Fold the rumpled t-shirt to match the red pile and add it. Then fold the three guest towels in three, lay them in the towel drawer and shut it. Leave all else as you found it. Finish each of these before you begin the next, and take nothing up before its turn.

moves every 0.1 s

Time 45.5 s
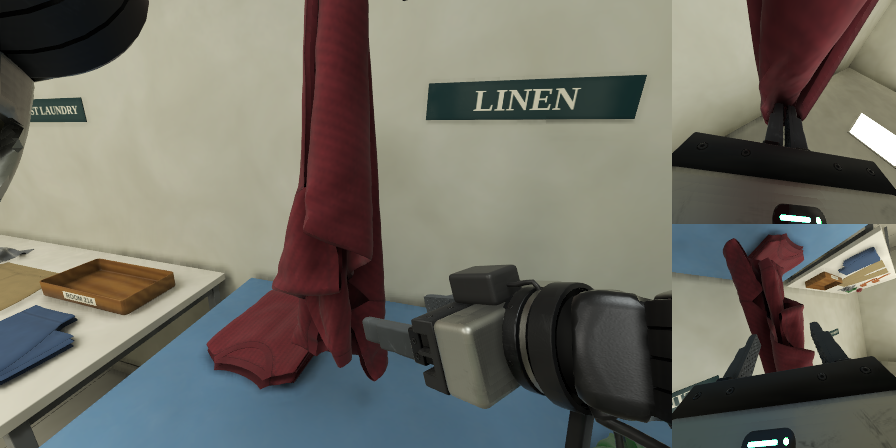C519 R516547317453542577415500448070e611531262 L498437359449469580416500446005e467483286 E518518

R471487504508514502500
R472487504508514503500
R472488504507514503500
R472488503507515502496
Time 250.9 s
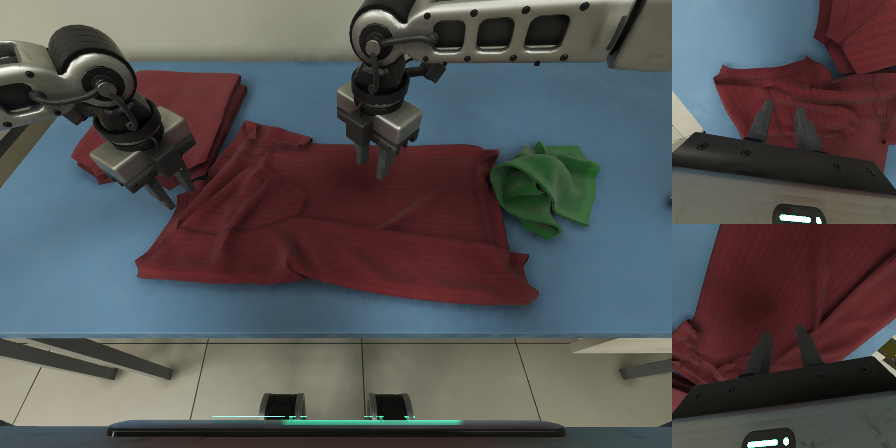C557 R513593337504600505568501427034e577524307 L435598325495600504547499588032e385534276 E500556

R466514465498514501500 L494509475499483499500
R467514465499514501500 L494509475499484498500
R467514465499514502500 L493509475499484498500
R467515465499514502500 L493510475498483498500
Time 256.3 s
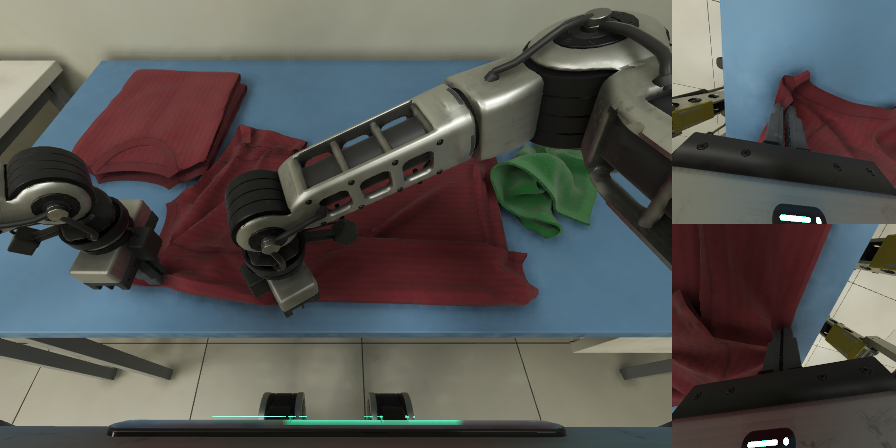C557 R484613291501600500554500416002e550536308 L429614298500600500499500600005e376536255 E500556

hold
hold
R500500500500500500512 L500500500500500500510
hold
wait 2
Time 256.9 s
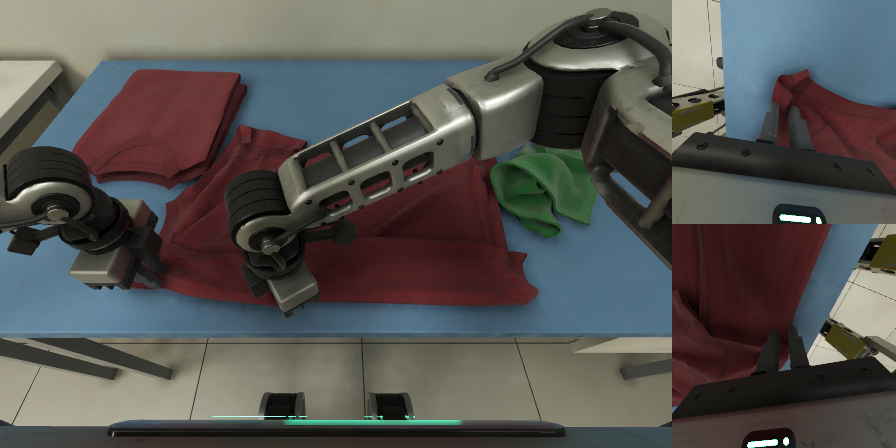C557 R484613291501600500554499416014e550536308 L429614298500600500499500600015e376536255 E500556

R500500500500500500514 L500500500500500500515
hold
hold
hold
R500493500 L500492500
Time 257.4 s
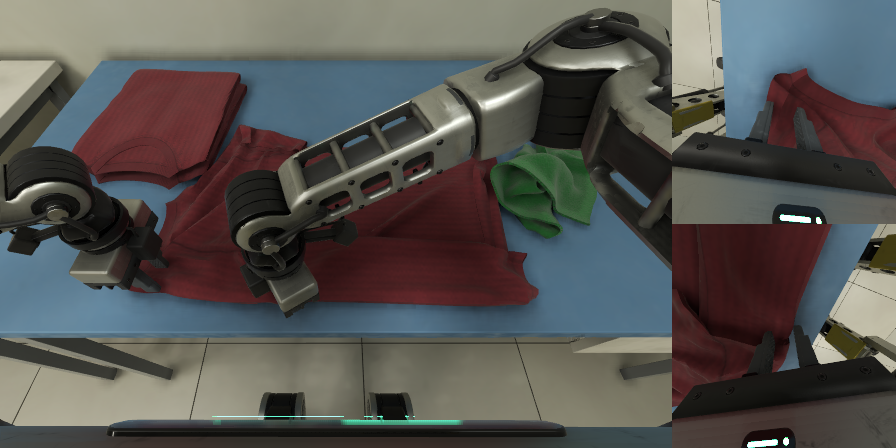C557 R484613291501600500554499416028e550536308 L429614298500600500499500600030e376536255 E500556

R500478500 L500477500
R509473507501497500500 L498473502500502500500
R525480519501493500500 L495480507500505500500
R537486527501490499500 L493486512500508500500
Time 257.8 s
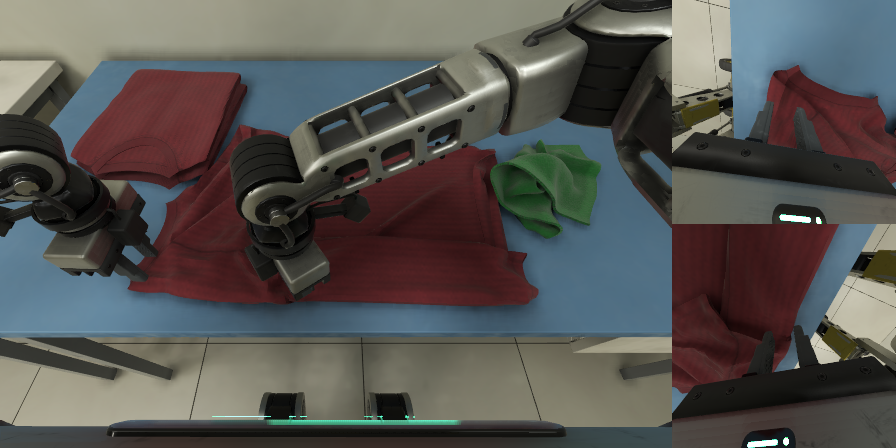C557 R489604295500600501558500419028e557530309 L428604299500600500502500600030e375534254 E500556

R540488529501489499500 L491488513500509500500
R539488529501489499500 L491488512500508500500
R539487529501490499500 L491487512500508500500
R539487528501490499500e537486489 L492487512500509500500
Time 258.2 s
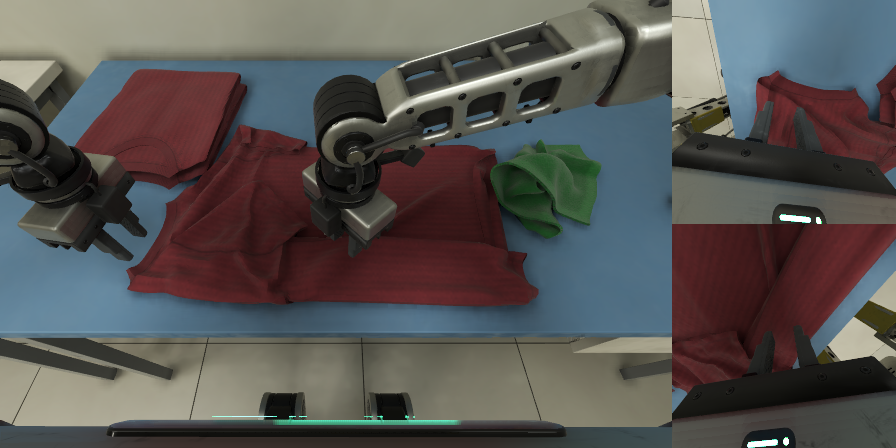C557 R506598308501600503571501429028e575525307 L424598305500600500515500599030e375532253 E500556

R539488529501489498500e534487488 L492488512500508500500e500495502
R540488529501489498500e531492487 L491488512500508500500
R540488529501489499500e532493485 L491488512500509500500
R539488529501489499500e527492485 L491488512500508500500
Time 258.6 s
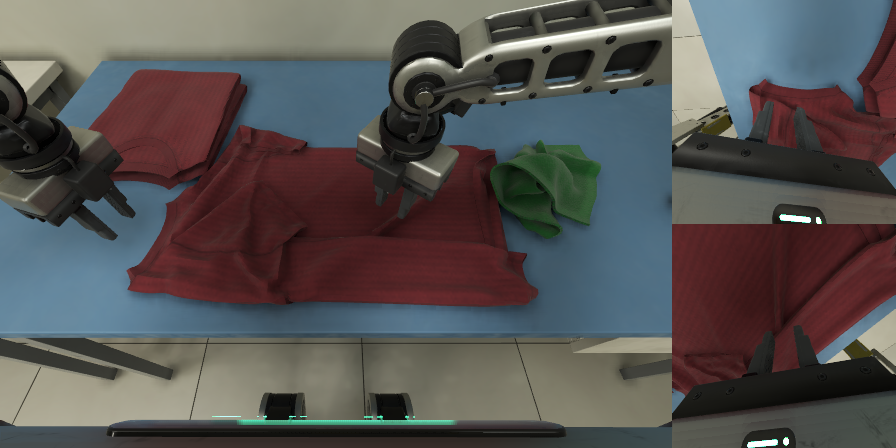C557 R524593321502600504582501442028e590521301 L420593310500600500529500596030e375530254 E500556

R539488529501490499500 L492488512500508500500
R540488529501489499500 L492488512500509501500
R540487529501489498500 L492487512500508501500
R539487529502489498500 L491487512500508500500
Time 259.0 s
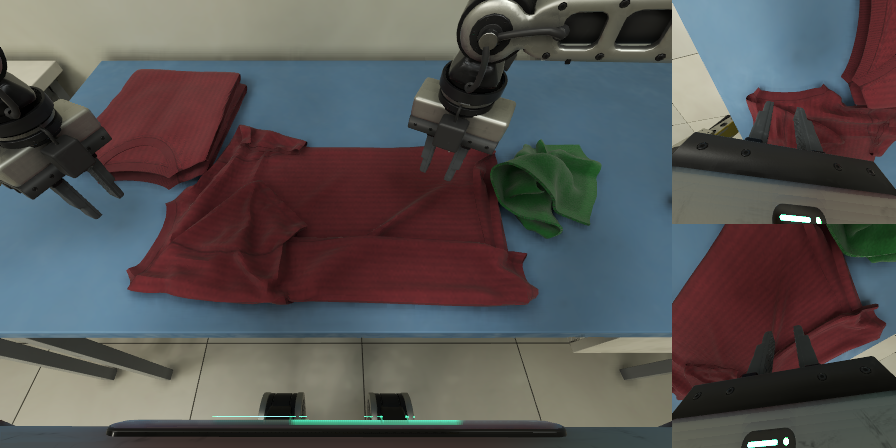C557 R541587334503600506590500456028e600519295 L416587315500600500541500591030e375529256 E500556

R538488529502489499500 L491488513500508500500
R530491522501492499500 L493491510500506500500
R514496510 L497496504500503500500
hold
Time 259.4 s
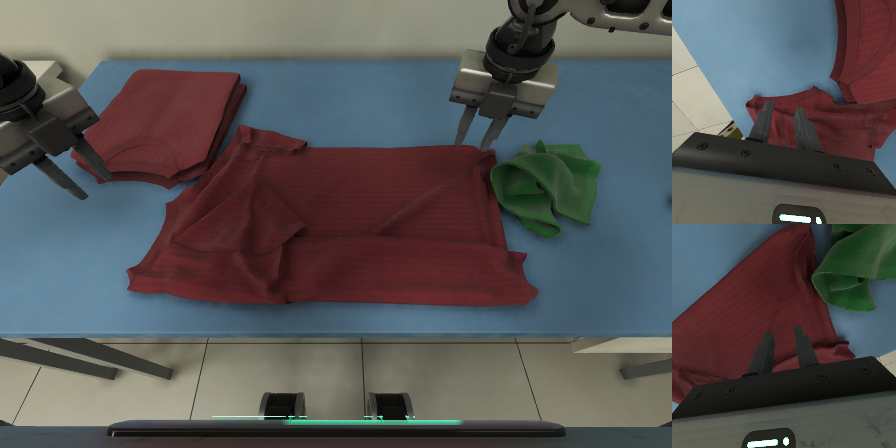C557 R553583344503600508594500467028e604518291 L414583319500600500549500587030e376529258 E500556

hold
R500500500
R503502504501498500500 L505502508501504501500
R509505510501496500500 L513506521503511501500
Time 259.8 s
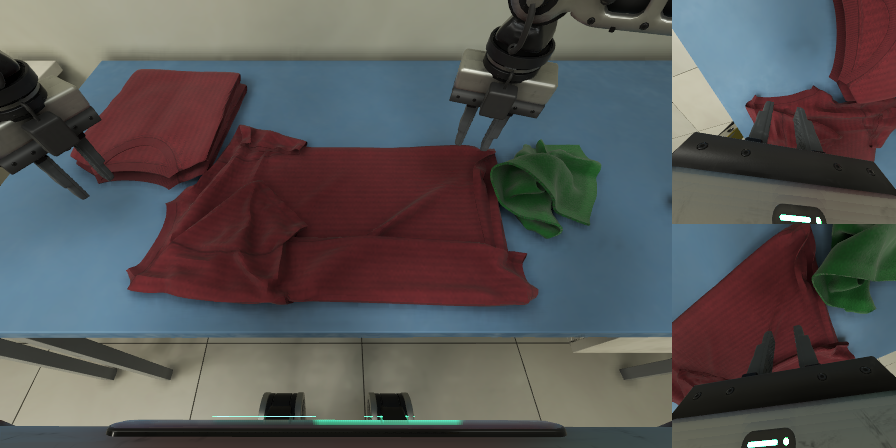C557 R554583344503600509595500468028e605518292 L414584321500600500551500586030e376529259 E500556

R513508515501495500503 L519509530504515502500
R514508516502495500500 L521510532504516502500
R513507516503494499500 L521510532504517502500
R513507516502494499500 L521510532504517502500
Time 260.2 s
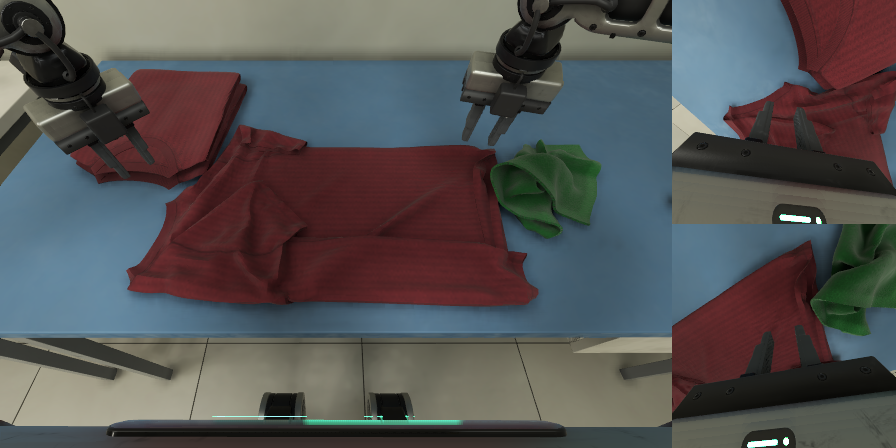C557 R559587351503599512597500476031e605521292 L423588334497600506570497571030e383531272 E500556

R513508516502495500503 L521510532504517502500
R513508516502495500500 L521509533504517502500
R514507516502494500500 L521509532505516503500
R513507516503494500500 L521509532505516502500
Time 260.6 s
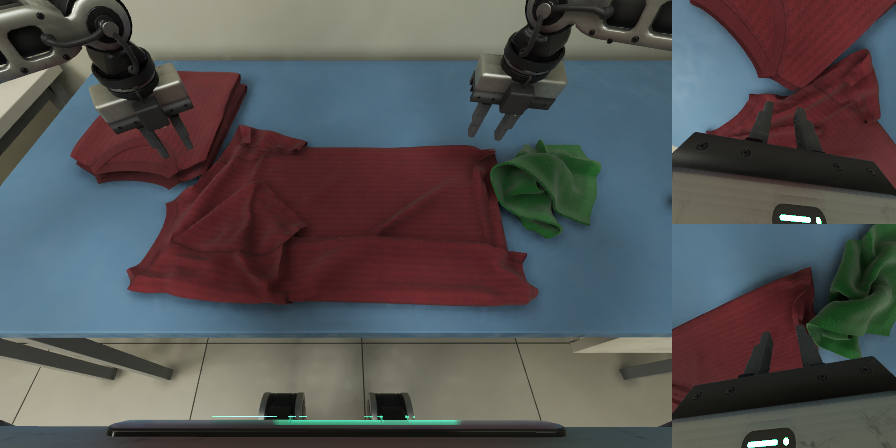C557 R565590359502599514599501485034e605523292 L432592349496599513586497550030e392533284 E500556

R513507516503495499503 L521509532504517502500e524501522
R513507516502495499500 L521509532504517502500
R514507516502494500500 L521509533505517502500
R514508516502494500500 L521509533505516502500
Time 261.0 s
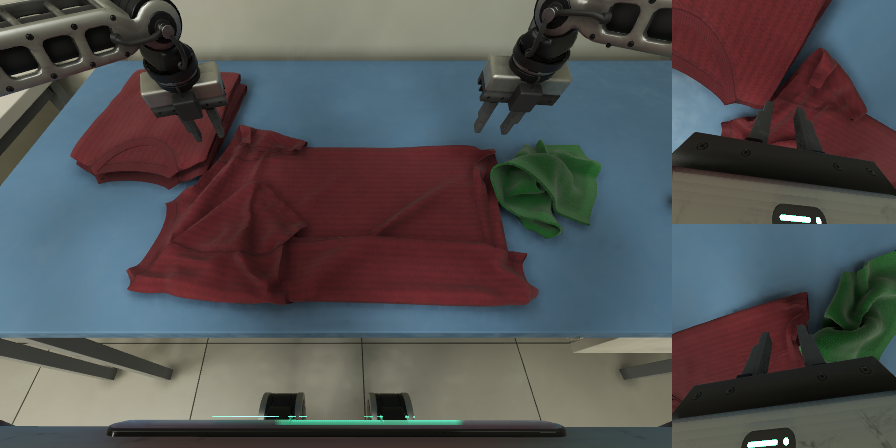C557 R571593366501598518600500493037e603526293 L441597364497598519597498526030e403535293 E500556

R513508516502495499503 L522509532505516502503
R513507516502495499500 L522509532504517502500
R510505512502496500500 L516507525503513502500
R505502505501498500500 L508503511502506501500
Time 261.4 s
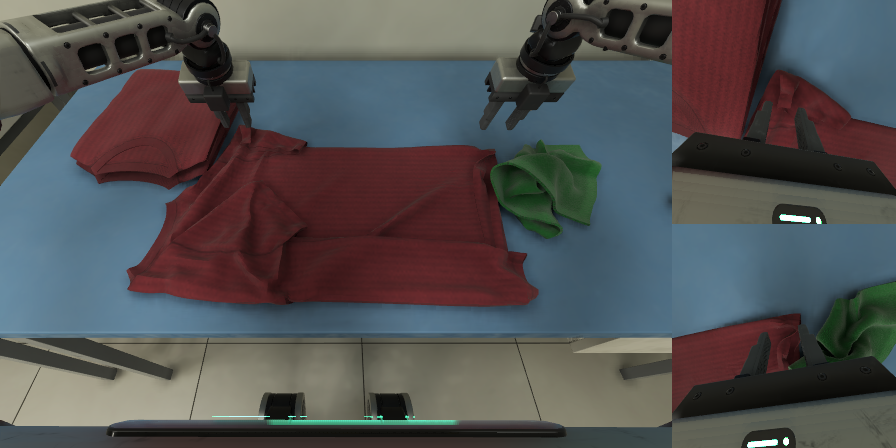C557 R576597372500598520600500501040e601528295 L450600377499597525600501502033e416537300 E500556

R501500501
hold
hold
hold
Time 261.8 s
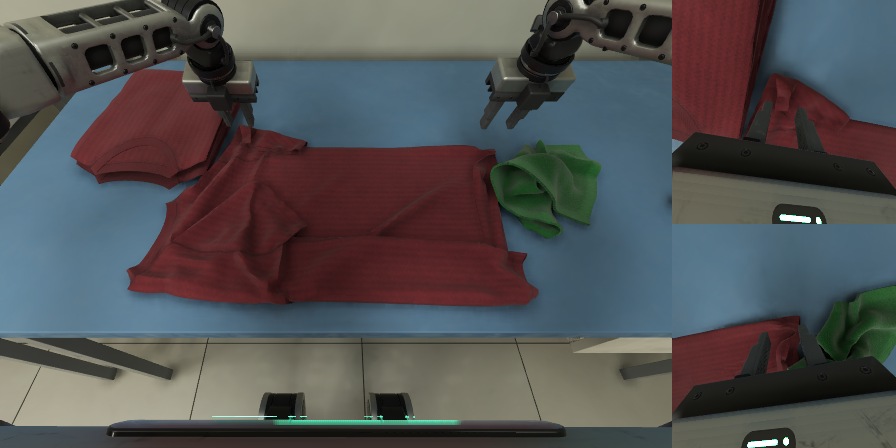C557 R577597373500598521600500501040e601528295 L450600377499597526600501501033e416537300 E500556

hold
R500512500 L500508502
R499524500 L500516503
R499529500 L500519503
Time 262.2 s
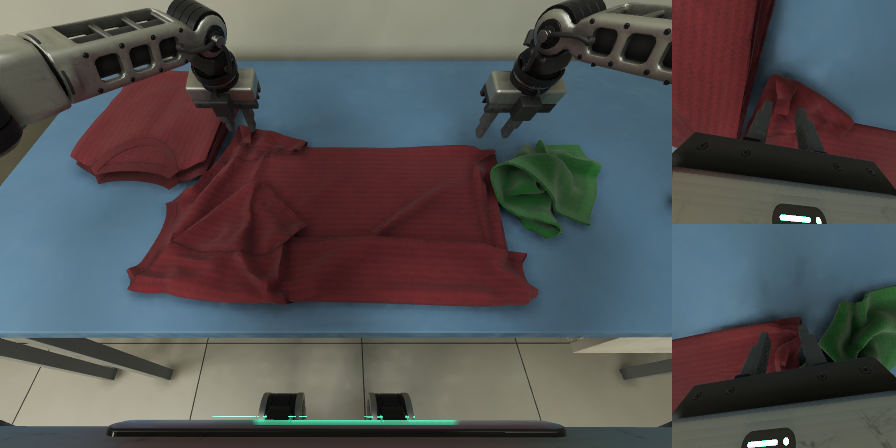C557 R577604373500598521600500501040e600531295 L450605378499597526600500501033e418539301 E500556

R500528500 L500518502
R500527500 L500518502
R500525500 L500517502
R500516500e496504502 L501510501
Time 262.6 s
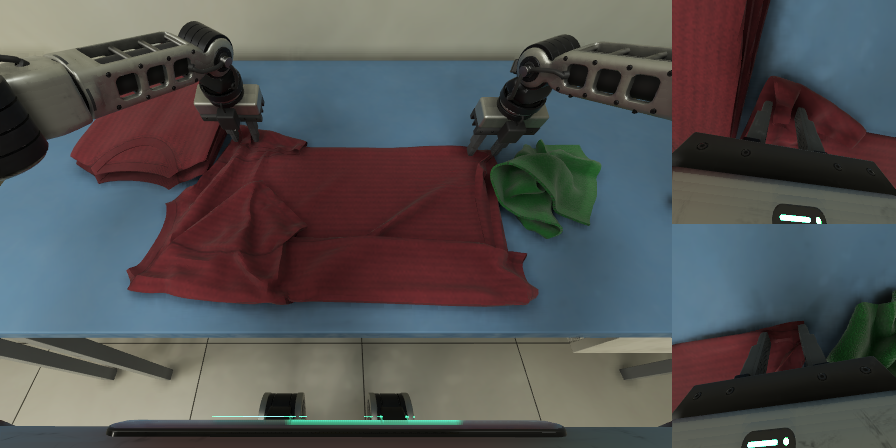C557 R577615373500598521600500501040e598537297 L450612379499597526600501501033e421543301 E500556

hold
hold
hold
hold
R500502500500500500490 L499500501500500499491
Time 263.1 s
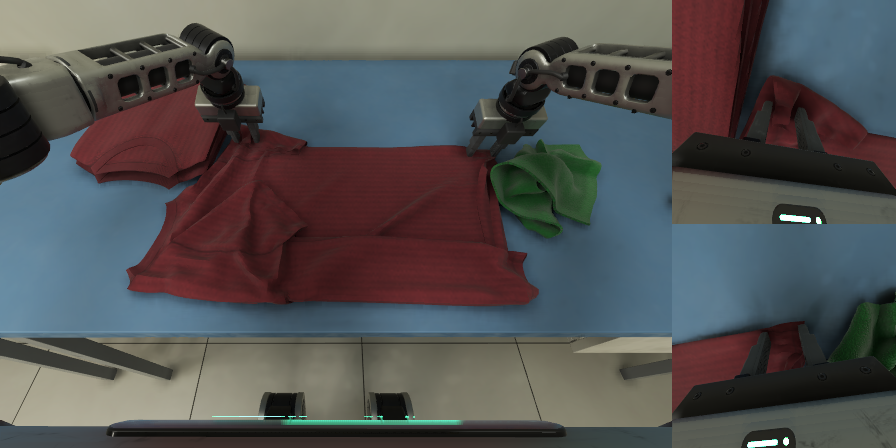C557 R577615373500598521600500501040e597536297 L450612379499597526600500501033e421543301 E500556

R500502500500500500490
hold
hold
hold
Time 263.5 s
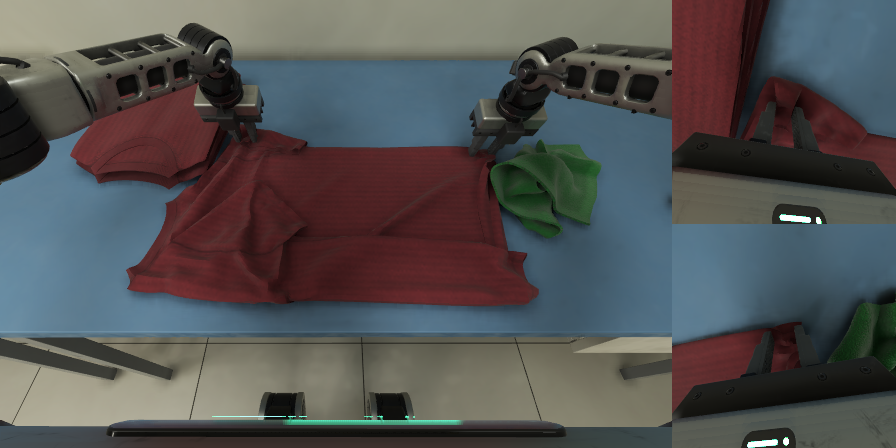C557 R576615373500598521600500501030e597536297 L450612379500597526600500501024e421543301 E500556

hold
R500502499500500500492 L501500500500500501490
L501500500500500501490
L500500500500500500500
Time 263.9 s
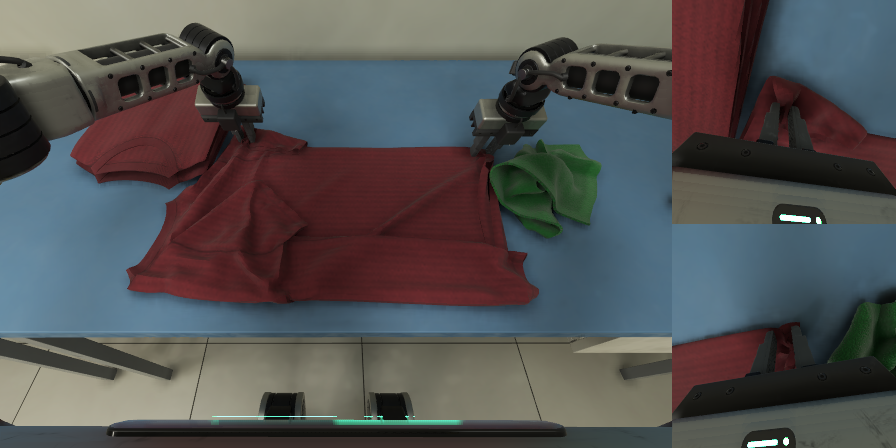C557 R576615373500598521600500501022e598536297 L450612379499597526600500501014e421543301 E500556

hold
hold
R500502500499500500490 L501500500500500500495
R500502500499500500490
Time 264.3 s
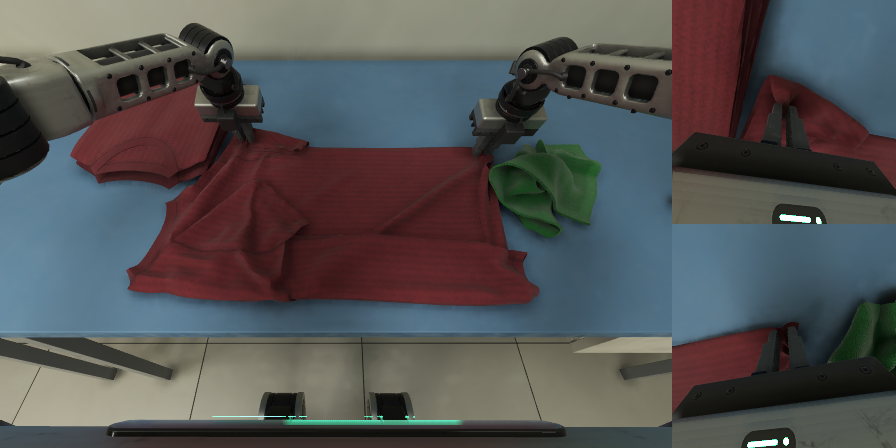C557 R576615373500598521600500501013e597536297 L450612379500597526600500501008e421543301 E500556

hold
R501502499500500500495 L500500500500500500495
hold
hold
L500501501
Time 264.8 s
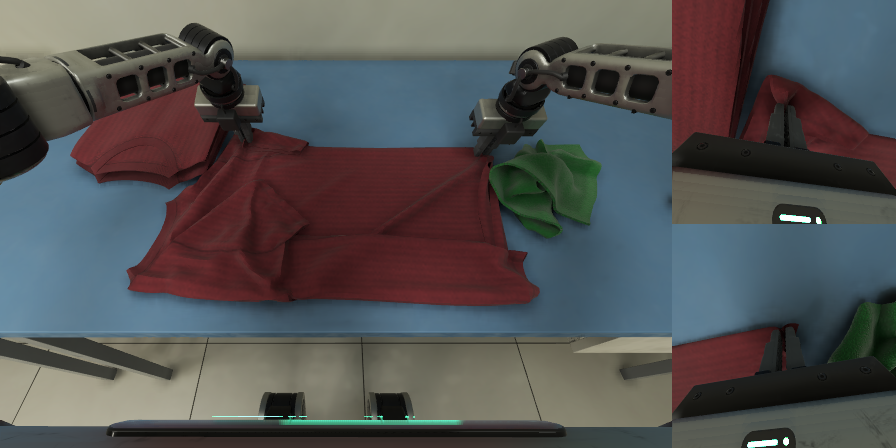C557 R576615373500598521600500501007e597536297 L450612379500597526600500501003e421543301 E500556

hold
R501501500
R501499500 L500500500
hold
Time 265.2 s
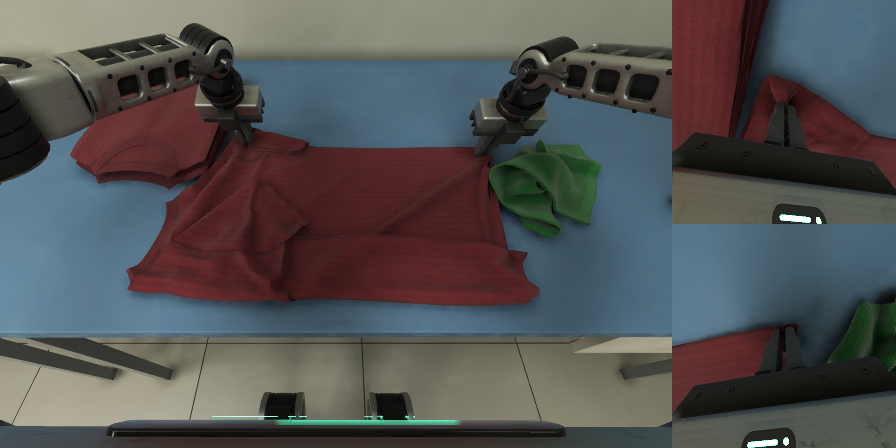C557 R576614373500598521600500501007e597536297 L450612379500597526600500501003e421543301 E500556

R500499500500500500495
hold
hold
hold
hold
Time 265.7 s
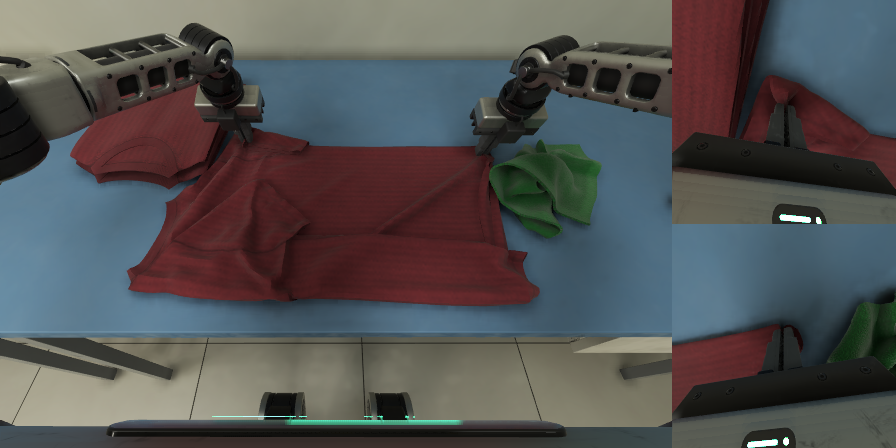C557 R576614373500598521600500501003e598536297 L450612379500597526600500501003e421543301 E500556

R501494499 L500488500
R500488498 L501477499
R500485497 L502472498
R500487498 L501474499
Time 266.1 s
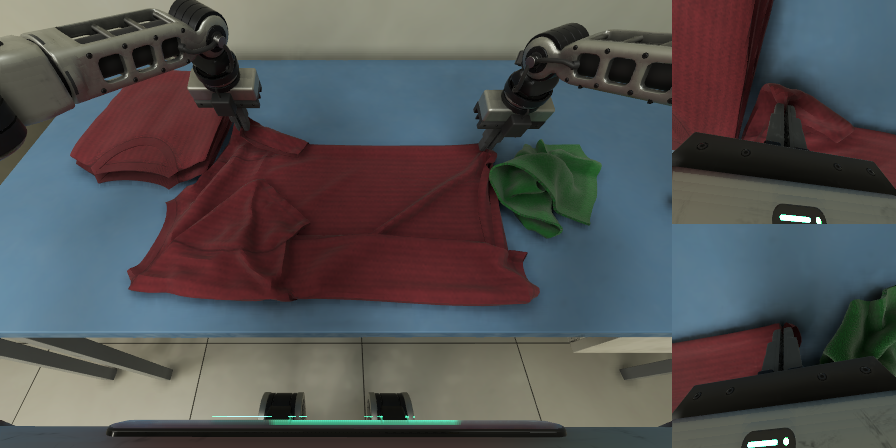C557 R576609372500598521600500501003e599534296 L451603379499597526600500501003e419539301 E500556

R500492499 L500484500
hold
R500500500
hold
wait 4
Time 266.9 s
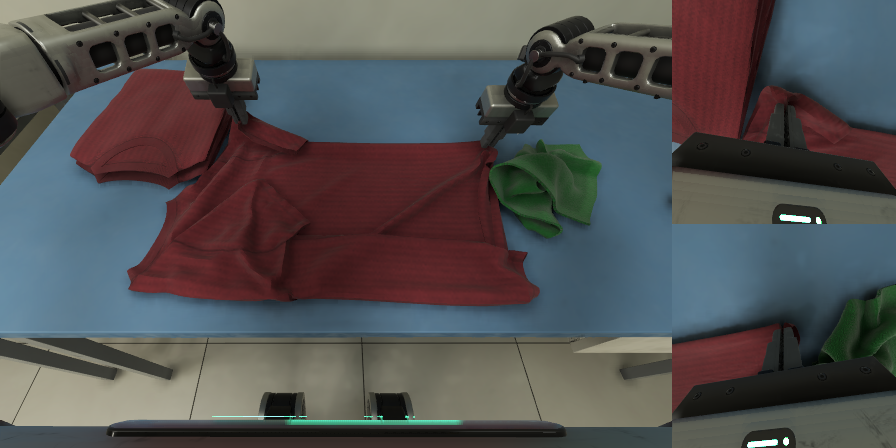C557 R576608372500598521600500501003e600533296 L451600379500597526600500501003e418538301 E500556

hold
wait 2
R499495496503500500500 L501486495
R497489492505500500500 L503473490
R497486491506500500500 L503467488
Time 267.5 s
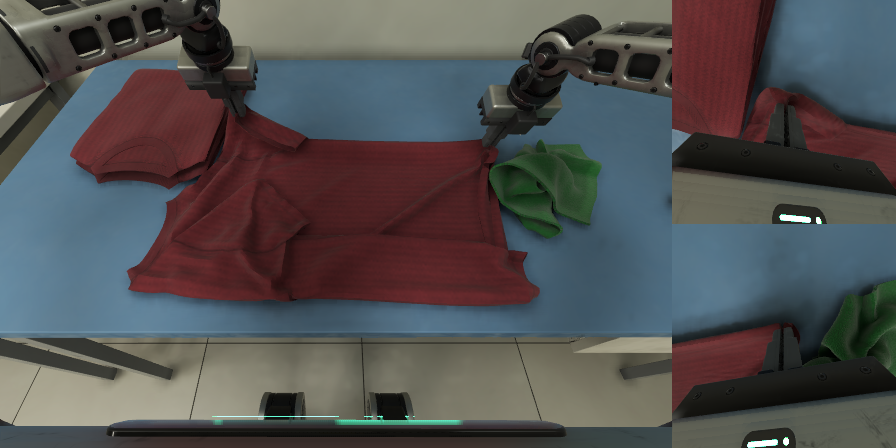C557 R576605370500597526600500501003e603531293 L452592376499596526600500501003e415535300 E500556

R497487492506500500500 L503468488
R497488492506500500500 L502469488
R496488491506500500500 L503470487
R497491488506500500500 L504476482499500500500
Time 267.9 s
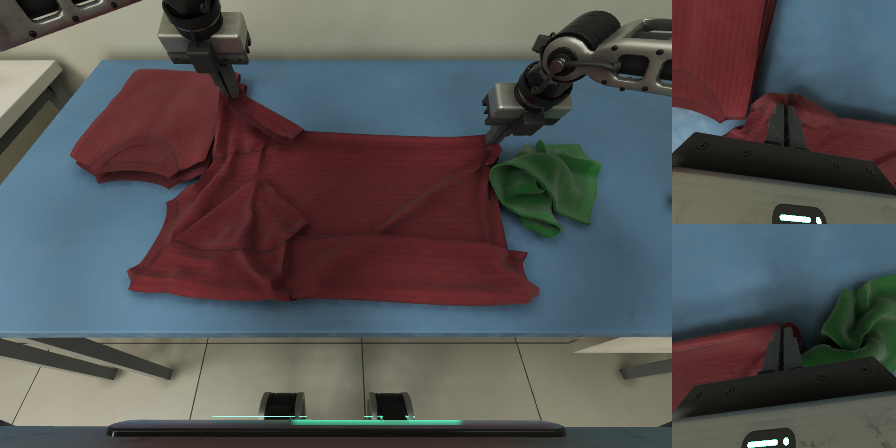C557 R574599366500594535600499501003e609528288 L453579370500597526600500501003e410528298 E500556

R498493486507500500500 L505484477497500500500
R499495485507500500500 L505488474497500500500
R498494486507500500500 L505489474498500500500
R497494486507500501500 L505488474498500500500e492491495
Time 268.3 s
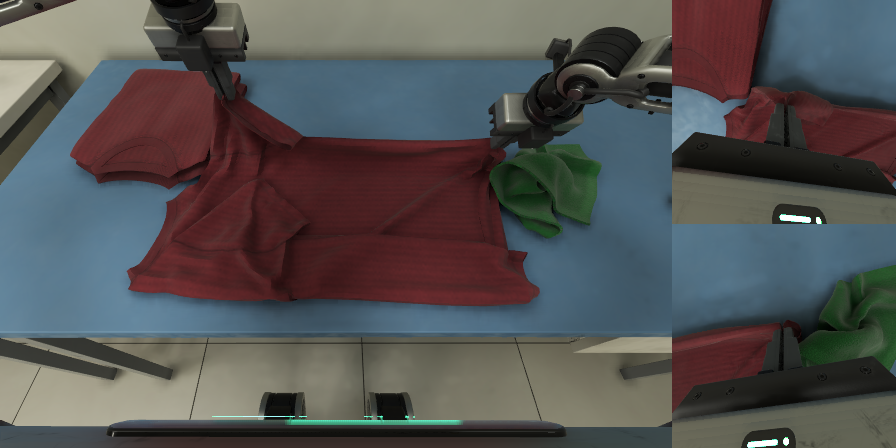C557 R573596359500589545600500501003e616527281 L456573359499597523600500501003e406525295 E500556

R497495485507500501500 L505489474497500500500e493491495
R498500486507499500500 L505498472497500500500
R499504488506500500500e508501489 L505508469
R499507488506500500500 L505512468498500500500
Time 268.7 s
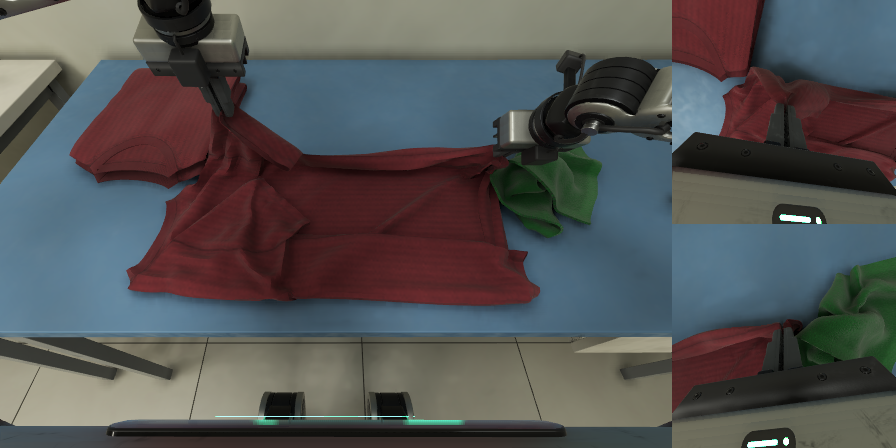C557 R573597353499584554600500501003e620528274 L458573346499598520600500501003e401523292 E500556

R499507488506500500500 L504512468498500500500
R499507487506500500500 L504512469498500500500
R499506488506500500500 L504512470498500500500
R499507490504500500500 L504517473498500500500
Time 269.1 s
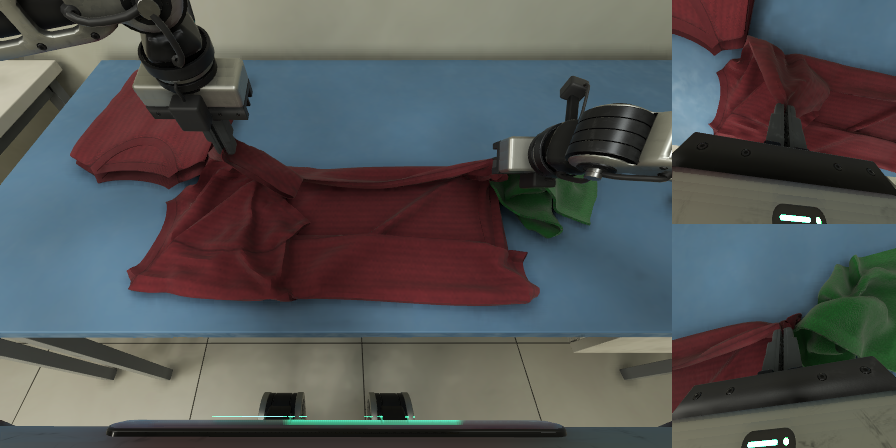C557 R572600348499579562600500501003e623530269 L460579332499598518600500501003e397526289 E500556

R499507493503500500500 L503522477498500500500
R500508494503500500500 L502525480498500500500
R500508493503500500500 L502525480498500500500
R500507494503500500500 L503524479498500499500
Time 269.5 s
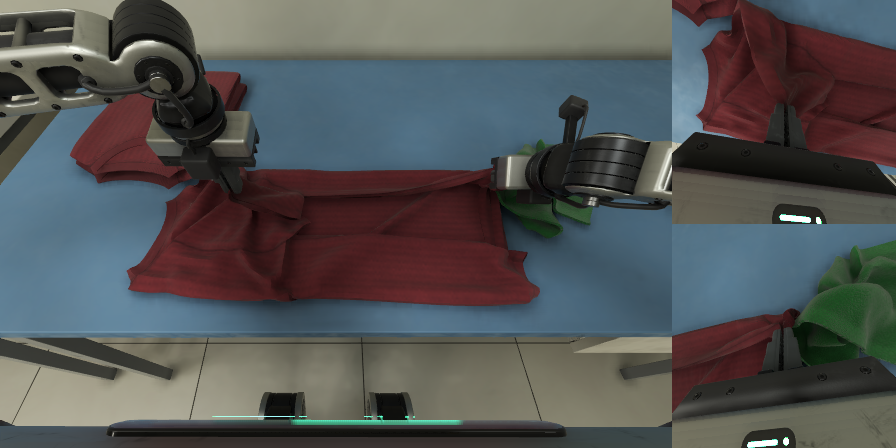C557 R572603345499576565600500501003e624533267 L461590323499599515600500501003e395531287 E500556

R500507494503500500500 L502524480
R500508494503500500500 L502526483499500500500
R499509495502500500500 L502527486
R499509496502500500500 L501526487
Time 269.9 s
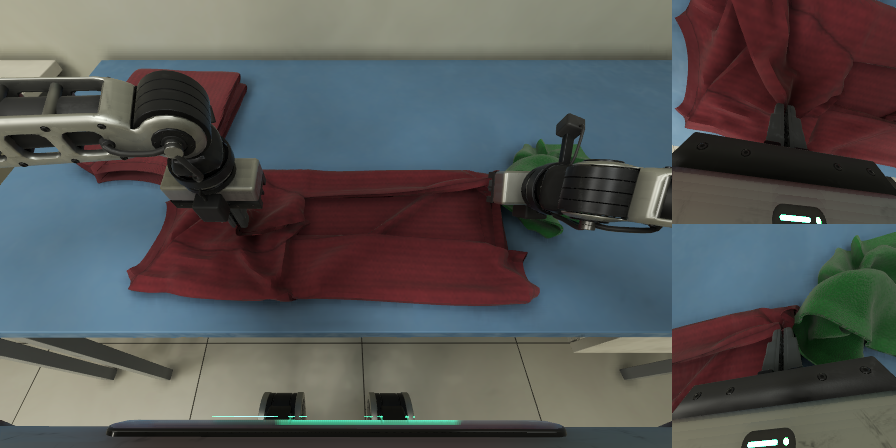C557 R572607342499573568600500501003e625535266 L462601315500599514600500501003e395536286 E500556

R499508496502500500500 L501524488
R500505497 L500515493
Le500499500
L500500500
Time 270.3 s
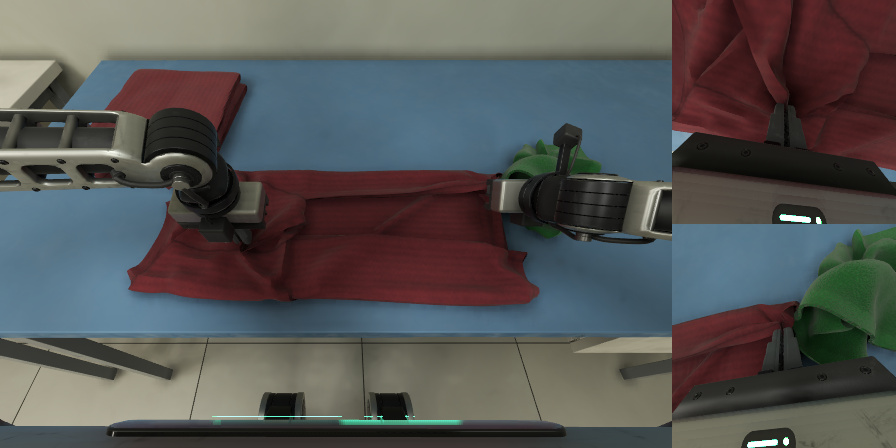C557 R572609342499572569600500501003e625536266 L463607313500599514600500501003e394540285 E500556

hold
L500500500
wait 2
R499501499 L500502499
R499502497 L500504498
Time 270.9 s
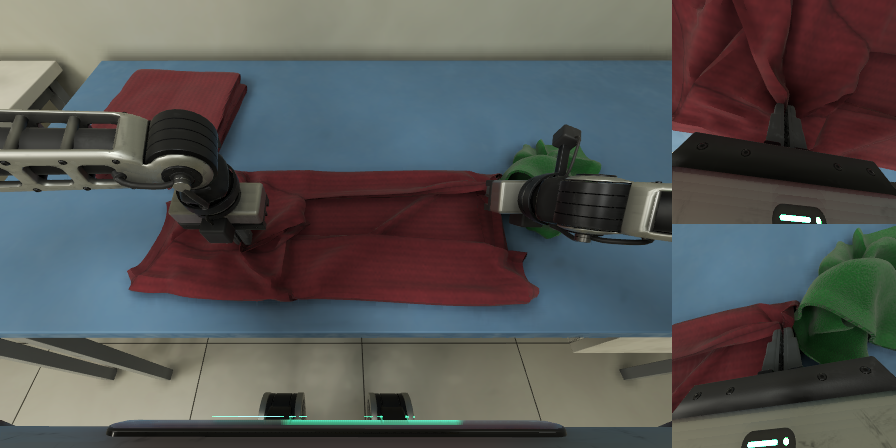C557 R572609341499572569600500501003e624536266 L463608313500599514600500501003e395539285 E500556

R498502496e501506496 L500505497
R498502496e502513491 L501506497
R498503496e501518489 L501506497
R498503496e501520487 L500506498
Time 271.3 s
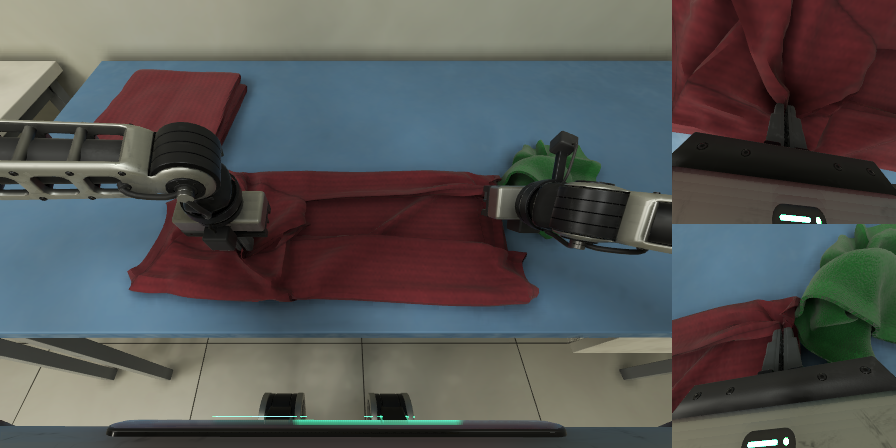C557 R571610339499572569600500501003e625542263 L463610311500599514600500501003e395541285 E500556

R498502496e500521486 L500505498
R499502496500500500510e499522485 L500505498500500500510
R500502497500500500506e499516489 L500504498500500500507
L500502499500500500507
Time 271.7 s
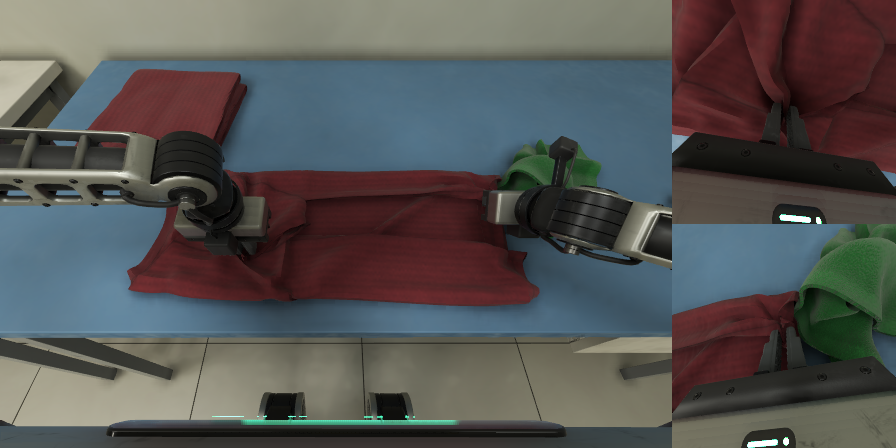C557 R571611338499572569600500501007e625550257 L463612311500599514600500501010e395542285 E500556

R500500501501500500505
hold
hold
hold
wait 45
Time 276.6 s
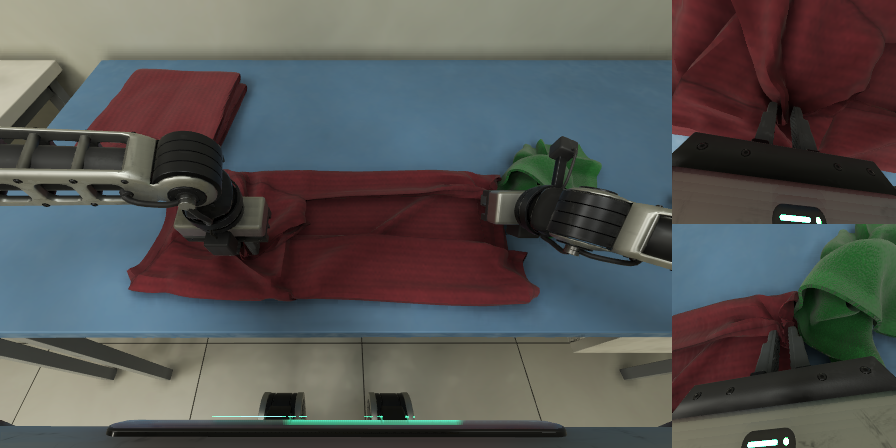C557 R571611338499572570600500501014e625550257 L463612311500599514600500501020e395542285 E500556

R500500500500500500508 L500500500500500500510
hold
R500500500500500500497 L500500500500500500497
R500500500500500500490 L500500500500500500490
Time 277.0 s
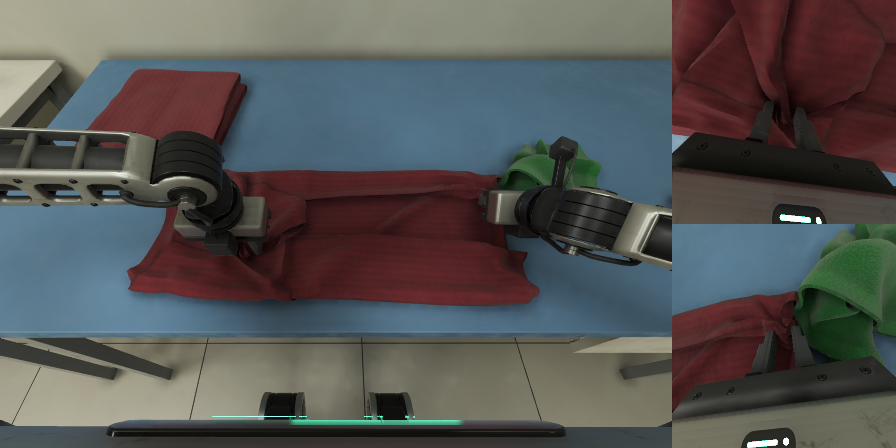C557 R571611338499572570600500501022e625550257 L463612311500599514600500501028e395542285 E500556

R500500500500500500490
R500500500500500500510 L500500500500500500510
hold
R500500500500500500497
